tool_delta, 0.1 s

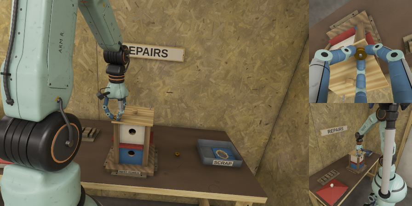R -129 343 677, 1 100 0, -51 0 86, 19, tips 0 -17 146, 16 8 146, -14 9 146. Base. Camera 610, 3 37 93, 100 -9 0

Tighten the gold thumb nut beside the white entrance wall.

R500500499500500553485t500518490i476489485m523486485 B500500500
